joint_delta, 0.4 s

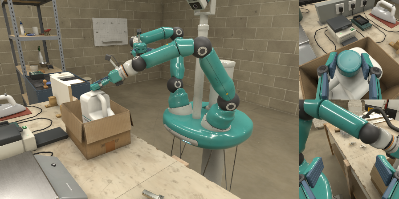R joints 22 -20 119 60 85 77, 329 -163 423, 33 92 -20, 94 -34 -3, 96. L joints -38 38 88 -91 13 -101, 624 -161 297, 76 -48 -43, -53 -85 0, 46. Torso joints 580. Camera 986 749 559, -57 -75 -33, -80 60 0

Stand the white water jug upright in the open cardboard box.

R502496503500501498500 L508504537281502720491
